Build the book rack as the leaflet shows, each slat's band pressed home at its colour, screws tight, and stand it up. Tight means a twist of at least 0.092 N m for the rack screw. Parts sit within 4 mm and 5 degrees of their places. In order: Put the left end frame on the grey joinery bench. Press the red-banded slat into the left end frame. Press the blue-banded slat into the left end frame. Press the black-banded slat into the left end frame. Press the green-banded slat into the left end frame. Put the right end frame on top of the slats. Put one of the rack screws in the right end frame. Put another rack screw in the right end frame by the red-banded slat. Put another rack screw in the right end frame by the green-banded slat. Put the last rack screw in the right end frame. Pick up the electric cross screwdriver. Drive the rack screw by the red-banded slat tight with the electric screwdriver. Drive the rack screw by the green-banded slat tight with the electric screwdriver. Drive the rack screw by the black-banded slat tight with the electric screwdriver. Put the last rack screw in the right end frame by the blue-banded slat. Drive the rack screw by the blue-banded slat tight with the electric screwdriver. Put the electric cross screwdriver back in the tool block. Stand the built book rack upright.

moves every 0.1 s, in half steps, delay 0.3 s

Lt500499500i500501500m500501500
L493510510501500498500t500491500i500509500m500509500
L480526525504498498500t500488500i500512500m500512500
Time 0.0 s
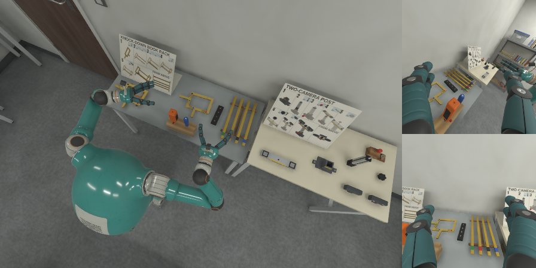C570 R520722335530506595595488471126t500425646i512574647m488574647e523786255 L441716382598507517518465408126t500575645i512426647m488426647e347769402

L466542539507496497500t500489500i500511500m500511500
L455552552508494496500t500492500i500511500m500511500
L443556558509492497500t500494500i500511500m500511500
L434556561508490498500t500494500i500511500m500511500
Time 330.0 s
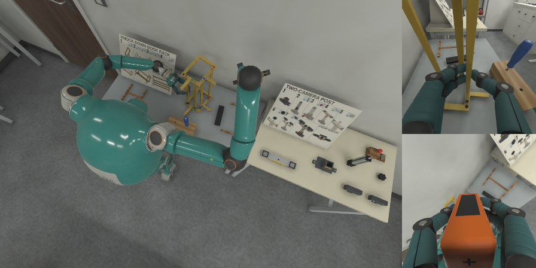C570 R546673373513582556533550420035t500474645i512526645m488526646e533682292 L480779421576542450445500417002t500510644i512490646m488490646e363737444

hold
Lt500484492i500513494m500513494
Lt500501500i500501500m500501500
Lt500501500i500499500m500499500
Lt500502500i500497500m500497500
L500500500t500502500i500496500m500496500
Lt500507500i500492500m500492500
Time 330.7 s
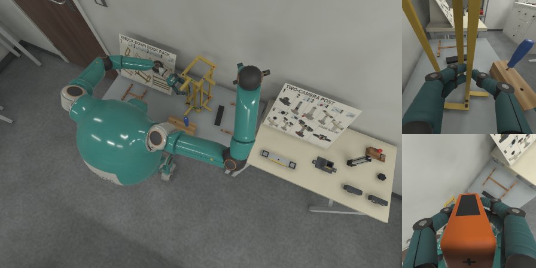C570 R546674373513582556533550420035t500474645i512526645m488526646e533682292 L480779421576542450445500417005t500512645i512490647m488489647e363738443

Lt500512500i500490500m500490500
Lt500509500
hold
hold
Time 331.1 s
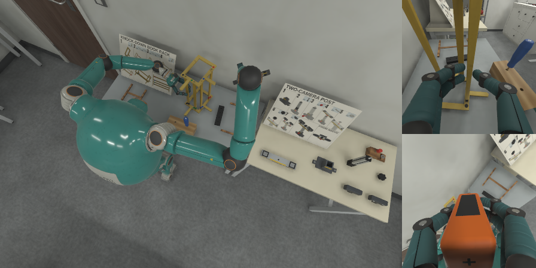C570 R546674373513582556533550420035t500474645i512526645m488526646e533682292 L480779421576542450445500417016t500517645i512484647m488483647e364738443

hold
hold
L486492510
L470484518
L463480523
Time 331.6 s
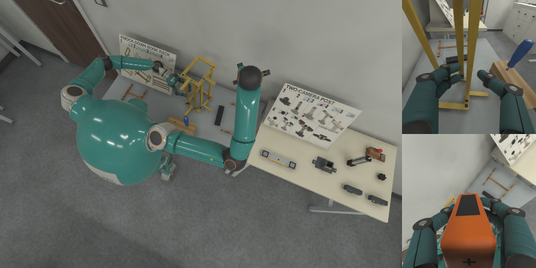C570 R546674373513582556533550420035t500474645i512526645m488526646e533682292 L480779421576542450445500417030t500524645i512477647m488477647e364738443

L463478526
L459476528
L456476528500500500500
L461478524
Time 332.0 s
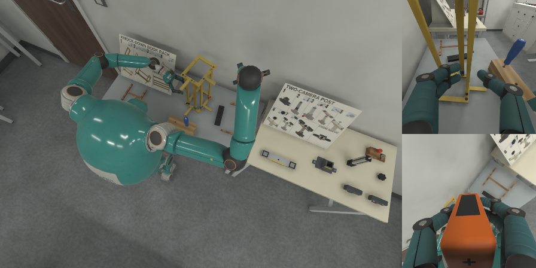C570 R546674373513582556533550420035t500474645i512526645m488526646e533682292 L474776425576542450445500416030t500524645i512477647m488477647e358736444

L472484520
L486492510
hold
L500500500
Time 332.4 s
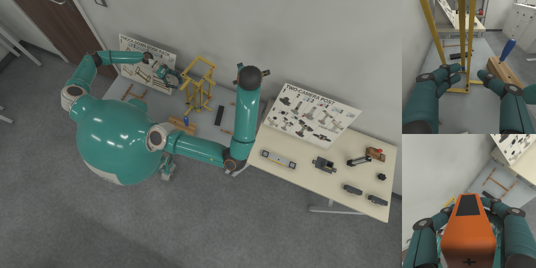C570 R546674373513582556533550420035t500474645i512526645m488526646e533682292 L465771431576542450445500416030t500524645i512477647m488477647e349733445

hold
Li500499500
Lt500508503i500492502m500493502
Lt500521505i500476505m500476505
Lt500540503i500465503m500465503
Lt500539498i500459497m500458497
Lt500530495i500470495m500470495
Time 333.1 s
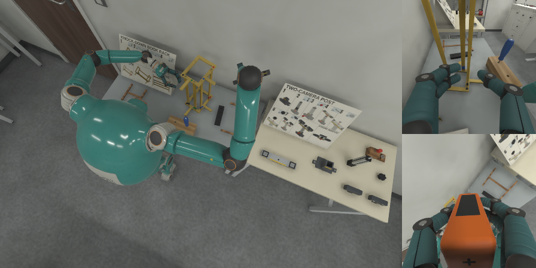C570 R546674373513582556533550420035t500474645i512526645m488526646e533682292 L464770432576542450445500416033t500526646i512475647m488476647e348733445

Lt500516496
hold
hold
L498476499t500495500i500504500m500504500e497478508
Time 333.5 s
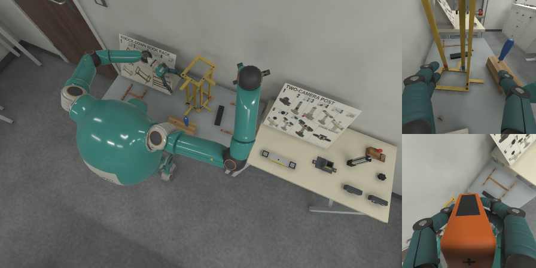C570 R546674373513582556533550420035t500474645i512526645m488526646e533682292 L464770432576542450445500416119t500569648i512432648m488432648e348733445

L498448499t500487500i500512500m500512500e495460511
L499426502i500512500m500512500
L500412500t500491499i500511499m500511499
L500404500t500493499i500511499m500511499
